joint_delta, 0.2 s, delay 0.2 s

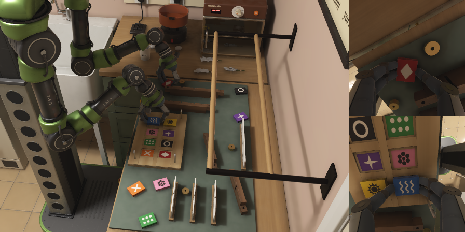R joints -42 -8 124 -26 -85 -142, 381 -12 41, 0 0 -100, -100 1 0, 47, tips 0 -32 145, 12 32 146, -12 32 146. L joints 15 -14 127 28 -84 138, 409 256 28, 0 0 -100, 85 -53 0, 35, tips 0 26 144, 12 -26 146, -12 -26 146. Torso joints 660. Base. Camera 575 -1070 1091, -7 72 -69, 99 11 1

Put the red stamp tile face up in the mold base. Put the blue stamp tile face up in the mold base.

R499502514498487494507t500496500i500504500m500504500 L456525563503418535486t500487496i500512497m500512497 B500500500
